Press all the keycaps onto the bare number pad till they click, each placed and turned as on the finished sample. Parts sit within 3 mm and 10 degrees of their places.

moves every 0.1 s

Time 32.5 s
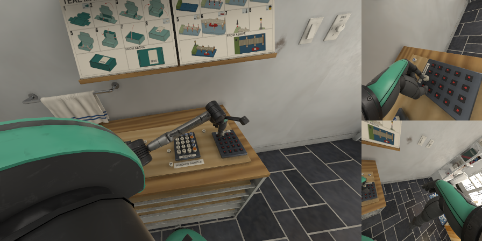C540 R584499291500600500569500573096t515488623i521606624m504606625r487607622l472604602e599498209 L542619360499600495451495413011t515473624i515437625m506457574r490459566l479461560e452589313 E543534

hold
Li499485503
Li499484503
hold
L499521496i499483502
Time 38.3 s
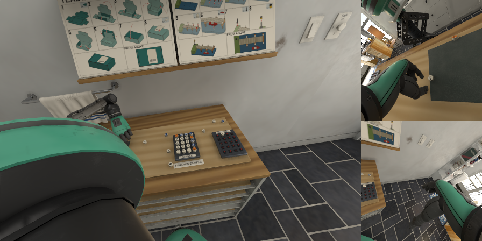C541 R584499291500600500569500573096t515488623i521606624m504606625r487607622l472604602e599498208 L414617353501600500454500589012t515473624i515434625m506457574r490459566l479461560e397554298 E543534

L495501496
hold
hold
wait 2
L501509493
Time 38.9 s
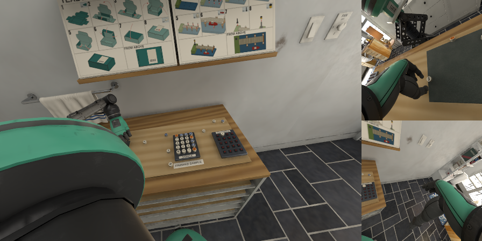C541 R584499291500600500569500573096t515488623i521606624m504606625r487607622l472604602e599498208 L414617353500600500454500589012t515473624i515434625m506457574r490459566l479461560e396555297 E543534

L501517486
L501522486
L500519493
L500514498
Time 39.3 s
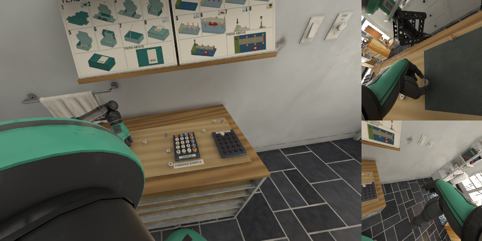C541 R584499291500600500569500573096t515488623i521606624m504606625r487607622l472604602e599498208 L414624349500600500454500589012t515473624i515434625m506457574r490459566l479461560e396557294 E543534

L500509500
L500505500
Lt500497500i500501500
Lt501492498i501505499m500500498r500500498l500499498
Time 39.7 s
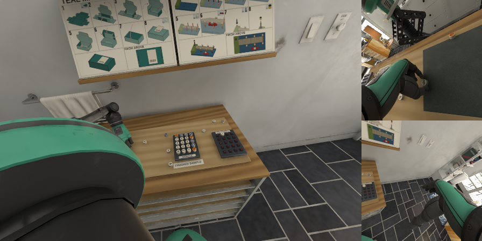C541 R584499291500600500569500573096t515488623i521606624m504606625r487607622l472604602e598498208 L414626349500600500454500589013t515473624i515435625m506457574r490459566l479461560e396557295 E543534

Lt501489497i501509498m500500497r500500497l501500497
Lm500500497l501500497
Lt500505501i500498501m500500502r500500502l500500501
Lt499508502m500500502r500500502l500500502
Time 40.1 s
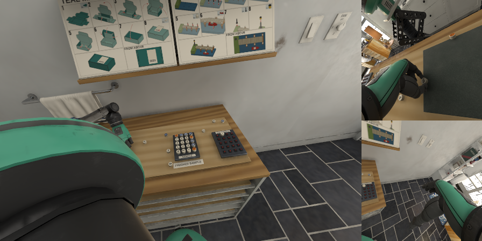C541 R584499291500600500569500573096t515488623i521606624m504606625r487607622l472604602e598498208 L414626348500600499454501589006t516467623i515436624m506457572r490460564l479461557e396557295 E543534

Lt499508502i499496501m500500502r500500502
Lm500500501r500500501l500500501
L499504500t500498501i500502501
L500501500t500497501
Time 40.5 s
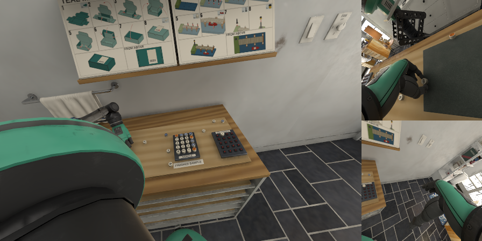C541 R584499291500600500569500573096t515488623i521606624m504606625r487607622l472604602e598498208 L414626348500600499454500589009t515471624i515436625m506457574r490460566l479461560e396557295 E543534

L500501500i500503501
L500502500t500494500i500505500
L500499500t500494500i501506500
L500493500t500497499i500504499
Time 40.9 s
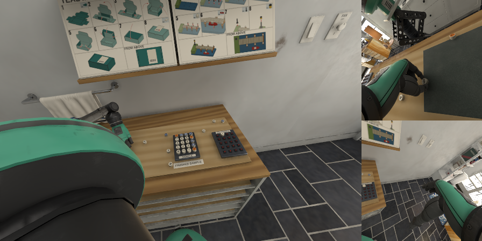C541 R584499291500600500569500573096t515488623i521606624m504606625r487607622l472604602e598498208 L414625348500600500454500589006t515468625i516438627m506457574r490460566l479461560e396558294 E543534

L502489500500499500500t501493497i501508497m500500498r500500499l500500499
L505488500500496500500t501491497i501509497m500500497r500500497l501500497
L517488499500488500500t501494498i501505498m500500497e498501495
L533483500500477500500m500500497r500500497e498506490
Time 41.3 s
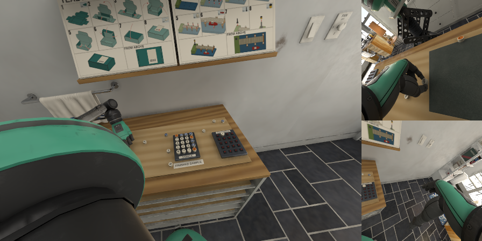C541 R584499291500600500569500573096t515488623i521606624m504606625r487607622l472604602e599498208 L419620348500600500445500583005t515468624i515439625m506457571r490460563l479461557e395558292 E543534

L551480500500466500500m500500497r500500497l500499498e498512484
L565480500501456499500t501493498i501506498m500500497e499518478
L573485499501449499500t500492498i501507498m500500497r500499497l500499498e499520473
L577491499500446499500t500491498i501508498m500500497l500499498
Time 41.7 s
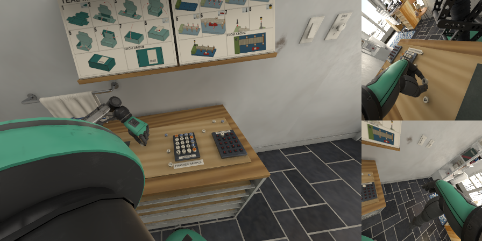C541 R584499291500600500569500573096t515488623i521606624m504606625r487607622l472604602e599498208 L444614348499600500407499537005t515467624i516438625m507457567r490459560l479460555e394564285 E543534

L576496499500447498500i501509497m500500497r500499497l500499498
L574498500501449498500t501490497i501511497m500500497l500499498
L572499499501451499500t502489497i502511497m500499498r500499498l500499498e506515493
L571500499501451499500m500499498r500499498e520532499
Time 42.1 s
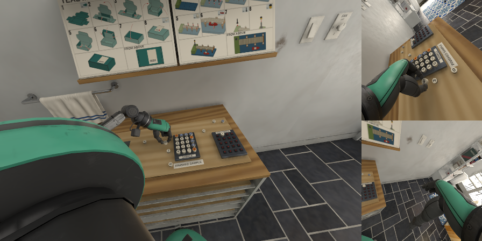C541 R584499291500600500569500573096t515488623i521606624m504606625r487607622l472604602e599498208 L473614347498600498405498469005t515467624i516439625m507456564r490458557l478458552e396569280 E543534

L571499499502451499500l500500499e538551505
L572498501502451499500e549552517
L572498501502451499500e558544531
L571499503502450499500e573540536
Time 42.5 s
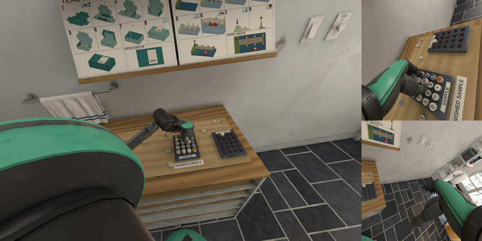C541 R584499291500600500569500573096t515488623i521606624m504606625r487607622l472604602e599498208 L501614347499600498445498416005t515467624i516439625m507455563r490458556l478458551e413588287 E543534

L571500503502448499500
L574501503501448500500
L575503501501448500500
L569504500501453500500
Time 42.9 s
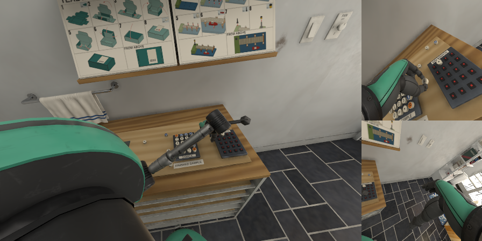C541 R584499291500600500569500573096t515488623i521606624m504606625r487607622l472604602e598498208 L530615348500600498513498401005t515467624i516439625m507455563r490458556l478458551e454600296 E543534

L558504499501460500500e586489504
L539503500501473500500
L521502500501485500500
L507501500
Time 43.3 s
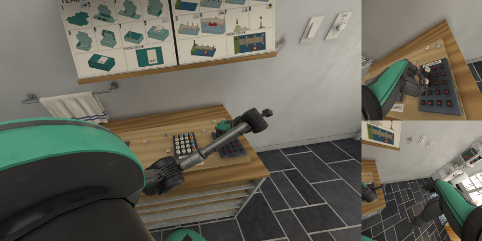C541 R584499291500600500569500573096t515488623i521606624m504606625r487607622l472604602e598498208 L545616347500600500545500411005t515467624i516439625m507455563r490458556l478458551e479596297 E543534

L501500500500498500500t501491497i501509497r499499499
Lt500494498i500506498r499499500
L500500500t500495499i500505499m500500501r500500501l501500501
Lm500500502r500501502l501501502
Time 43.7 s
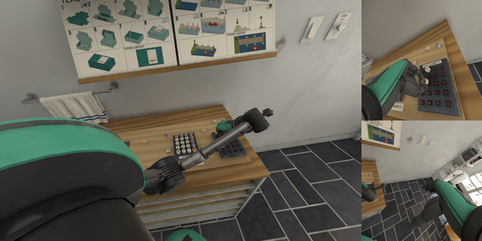C541 R584499291500600500569500573096t515488623i521606624m504606625r487607622l472604602e599498208 L545616347500600500546500411006t515467624i515438626m507456564r490457557l478459552e480596297 E543534

Lm500500503r500501503
hold
hold
L499504498
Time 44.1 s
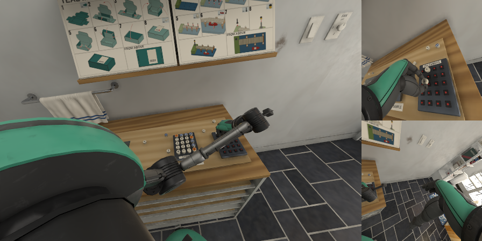C541 R584499291500600500569500573096t515488623i521606624m504606625r487607622l472604602e599498208 L545616347500600500546500411006t515467625i515438626m507456566r490458559l479459553e481596297 E543534

L499508497
L499511497
L500511498
L500510499
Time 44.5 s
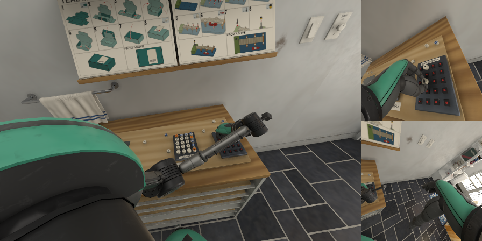C541 R584499291500600500569500573096t515488623i521606624m504606625r487607622l472604602e599498208 L545620346500600500546500411006t515467625i515438626m507456566r490458559l479459553e479597295 E543534

L500507500
L500503500
Li501506498m500500501l500500501
Lt501493498i501507498
L500502500t501492498i501508498m500500499r500500499l500500499
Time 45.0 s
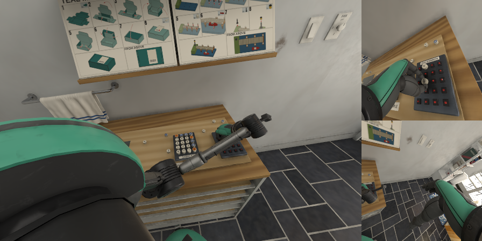C541 R584499291500600500569500573096t515488623i521606624m504606625r487607622l472604602e599498208 L545621346500600500546500411005t515467625i515438625m507456567r490458559l478459554e479597295 E543534

Lt501491497i501509497m500500498r500499498
Lt501490497i501510497m500500497l501499498
Lt501489497i502511497r500499498
Ll500499499
Lm500499499
L500501500t501495498i501505498
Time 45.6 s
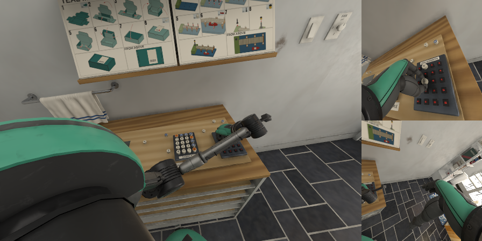C541 R584499291500600500569500573096t515488623i521606624m504606625r487607622l472604602e599498208 L545621346500600500546500411005t515467624i516439626m507456564r490457557l478458552e479597295 E543534

L500500500t501500500i499500500m500500501r500500501
L500499500t500501500i499499500m500501501
Lt500501500i500498500
L500496500t500502500i500498500
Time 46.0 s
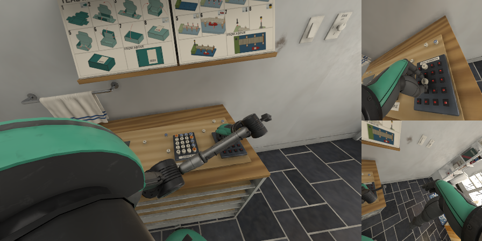C541 R584499291500600500569500573096t515488623i521606624m504606625r487607622l472604602e599498208 L545621346500600500546500411008t515469624i515437626m507456564r490457558l478458552e479597295 E543534

L499491500t500503500i500497500
L500488498499500499500t500504500l501501501
L502489495496500497500m500500502r500502503l500500503e507501493
L503492493494500497500m499501507r500501504l501502505e511502488
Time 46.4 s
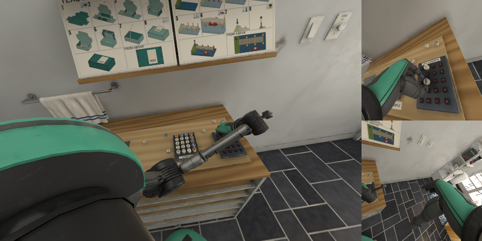C541 R584499291500600500569500573096t515488623i521606624m504606625r487607622l472604602e599498208 L545618345502600497546497411013t515472624i515434626m507456565r490458558l478459553e481597294 E543534

L503496491494500497500r500500504l500501503e511503486
L502502493496500498500r500500503l500500503e507503489
L502508496m500499503l500500502
L500512499m500500502r500500502
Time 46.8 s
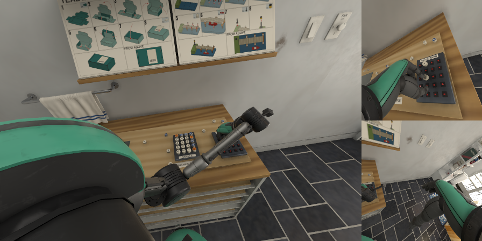C541 R584499291500600500569500573096t515488623i521606624m504606625r487607622l472604602e598498208 L546618343505599491545490412013t515473624i515434626m506457571r490459563l478460557e483598290 E543534

L500516500m500500502r500500502l500500501
L500519499499500500500m500500502l500500501
L501518498r500501501
Li499496501r500501501
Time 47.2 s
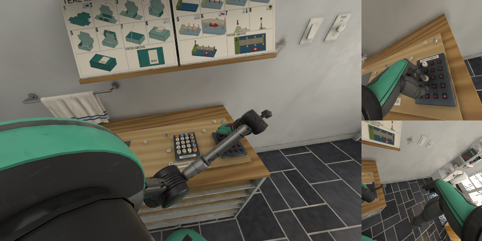C540 R584499291500600500569500573096t515488623i521606624m504606625r487607622l472604602e599498209 L547619344506600494546492412011t515473624i515437624m506457574r490459565l478460558e483598290 E543534

Ll501501501
Li499495502
L502515497i499494503
L502506497
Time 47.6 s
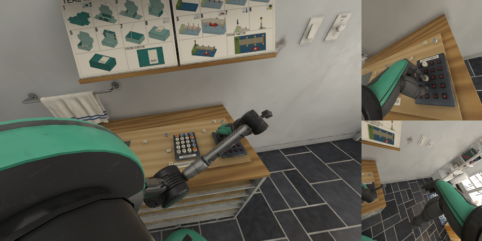C541 R584499291500600500569500573096t515488623i521606624m504606625r487607622l472604602e599498209 L547619344505600494546492412012t515473624i515436624m506457574r490460566l479461559e483598290 E543534

L501498498i499493503
L497496502497501501500
L490495508499503501500
L475492519502506501500i500498500
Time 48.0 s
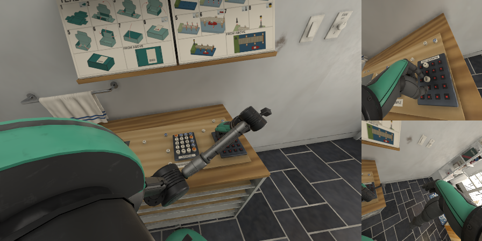C541 R584499291500600500569500573096t515488623i521606624m504606625r487607622l472604602e598498208 L544617345504600492544491410015t515473624i515430627m506457574r490460566l479461559e482598290 E543534

L459490531504511502500i500502499
L443491542505515502500i500504499e446503518
L433493548505518502500i500503499
L427495547504519501500
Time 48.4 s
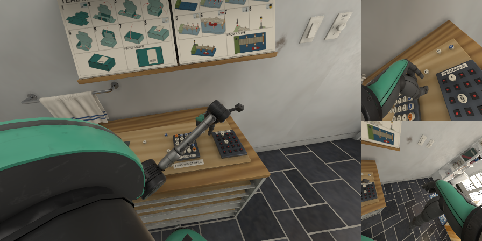C541 R584499291500600500569500573096t515488623i521606624m504606625r487607622l472604602e599498208 L521614362500600498524498403013t515473624i515433626m506456574r490460566l479461559e463599296 E543534

L427497542503520501500
L428498536502520500500
L429499532501520500500
L429499526500520500500
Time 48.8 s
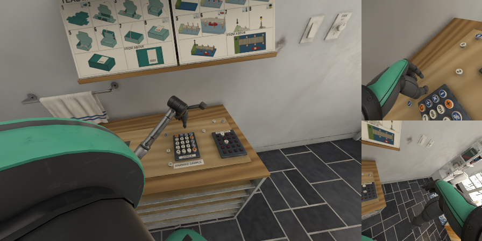C541 R584499291500600500569500573096t515488623i521606624m504606625r487607622l472604602e599498208 L492614377500600500496500400013t515473624i515434626m506456574r490460566l479461559e438597296 E543534

L429500521500519501500
L430500515500519501500
L431500511500519500500
L432499505500520500500
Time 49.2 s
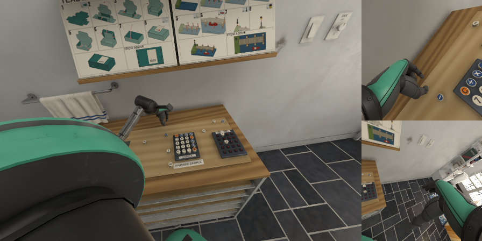C541 R584499291500600500569500573096t515488623i521606624m504606625r487607622l472604602e599498208 L464614383500600499470500405013t515473624i515434626m506456574r490460566l479461559e420591290 E543534

L432500499500520500500
L433500493500520501500
L434500488500520501500
L434500483500520501500
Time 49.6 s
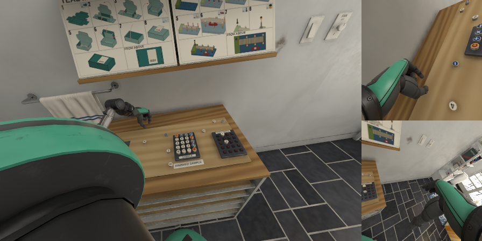C541 R584499291500600500569500573096t515488623i521606624m504606625r487607622l472604602e599498208 L437614380500600500445500417013t515473624i515434626m506456574r490460566l479461559e410586283 E543534

L435500477500520500500
L436500471499520500500
L436500466499520501500
L437501460499520501500
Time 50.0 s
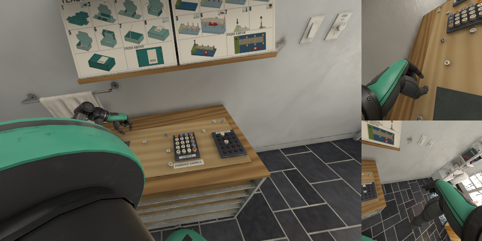C541 R584499291500600500569500573096t515488623i521606624m504606625r487607622l472604602e599498208 L411613368500600500424500435013t515473624i515434626m506456574r490460566l479461559e404582276 E543534

L437501455499520501500
L438502449499520501500
L439503444499520501500
L441505438499520500500e484480477
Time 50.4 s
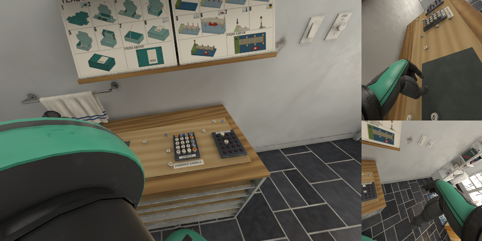C541 R584499291500600500569500573096t515488623i521606624m504606625r487607622l472604602e599498208 L386614348500600501410501457013t515473624i515434626m506456574r490460566l479461559e399578269 E543534

L442507434498520500500e483475476
L449508438498518501500e486477479
L459507447498514501500
L474506463498509501500
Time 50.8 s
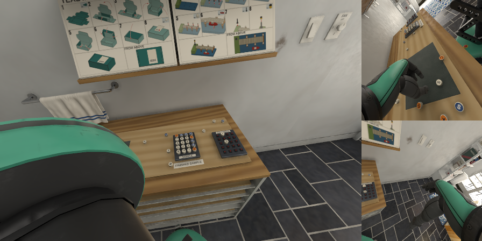C541 R584499291500600500569500573096t515488623i521606624m504606625r487607622l472604602e599498208 L369616327500600501403501476013t515473624i515434626m506456574r490460566l479461559e393569260 E543534

L486504479498505500500
L495502492
hold
hold
hold
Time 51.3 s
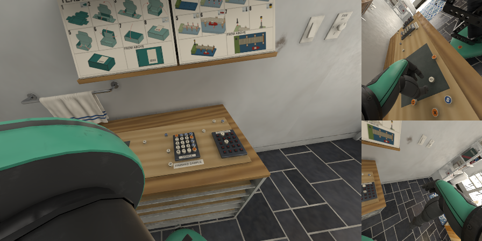C541 R584499291500600500569500573096t515488623i521606624m504606625r487607622l472604602e599498208 L365616321501600500402500481013t515473624i515434626m506456574r490460566l479461559e393568259 E543534

hold
L505509496
L509518492
L508522492
L504519496
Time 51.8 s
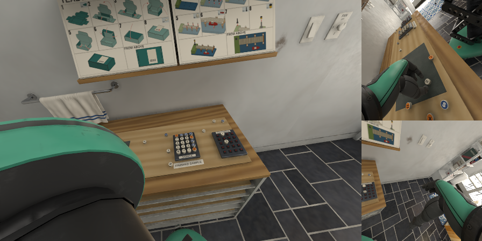C541 R584499291500600500569500573096t515488623i521606624m504606625r487607622l472604602e599498208 L367622319500600499402500481013t515473624i515434626m506456574r490460566l479461559e394571256 E543534

L502514499
L501510499
hold
hold
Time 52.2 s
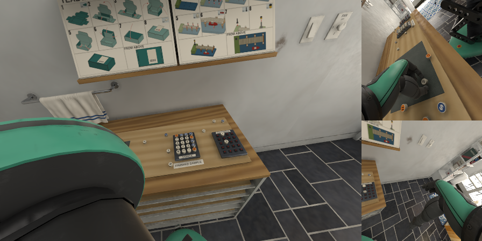C541 R584499291500600500569500573096t515488623i521606624m504606625r487607622l472604602e598498208 L368626319501600500402501481013t515473624i515434625m506456574r490460566l479461559e395572257 E543534

hold
hold
L499502500500501501500
hold
hold
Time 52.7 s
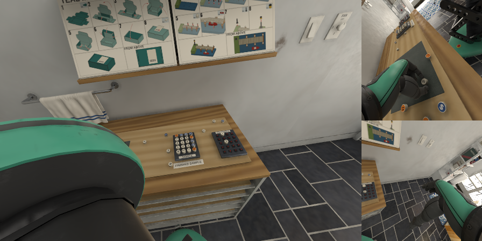C541 R584499291500600500569500573096t515488623i521606624m504606625r487607622l472604602e598498208 L368626319500600500402500482013t515473624i515434625m506456574r490460566l479461559e395572257 E543534

L499501499t500497500i500503500
L499500499t500495500i500505500
hold
Lt500496500i501507500
L500495500t500496500i501507500
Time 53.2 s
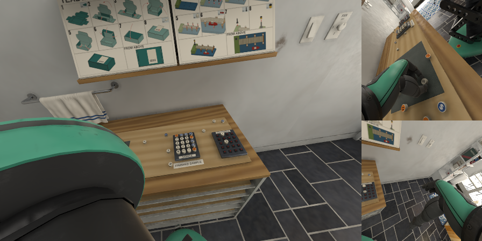C541 R584499291500600500569500573096t515488623i521606624m504606625r487607622l472604602e598498208 L368626319500600500402500482007t515469624i515436626m506457574r490460566l479461559e395572256 E543534

L500490500t500499500i501504499
L503488501t501495498i501506498
L510488502500501500500t501491497i501508497m500500497r500500497l500500497
L526485506500503499500t501493498i501504498
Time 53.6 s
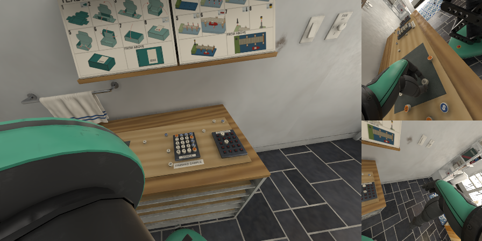C541 R584499291500600500569500573096t515488623i521606624m504606625r487607622l472604602e599498208 L369622319500600500402500482006t515468624i516439626m506456573r490460565l479461559e395571255 E543534

L543481510500506499500m500500497r500500497e502499487
L561480514500509500500t500495499m500500497r500500497l500499498e501497486
L573482516500510500500t500494499i500506499m500500497e503502491
L580489517500511499500t501493498i501507498m500500497r500499498l501499498e505508499
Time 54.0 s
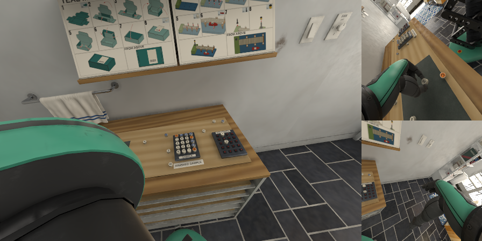C541 R584499291500600500569500573096t515488623i521606624m504606625r487607622l472604602e599498208 L387615323499600500400499491006t515468624i516438625m506456570r490460561l478460556e396572251 E543534

L581495518500511498500t501492498i501509498m500500497r500499498l500499498
L581498518500511499500t501491497i501510497m500500497r500499497l500499498
L581499518500511499500t501490497i501510497m500500497l500499498
L581500518500511499500t501489497i501510497m500500497r500499498l500499498
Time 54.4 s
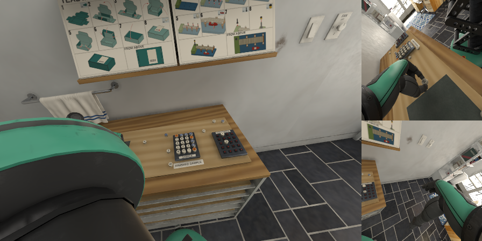C541 R584499291500600500569500573096t515488623i521606624m504606625r487607622l472604602e599498208 L418613330499600499400499506005t515468624i515439625m507456566r490459558l478459553e398576256 E543534

L581500518500512499500m500499498r499499498
L581499518501512499500m500499498l500500499
L580499518501511499500
L580499518500511499500
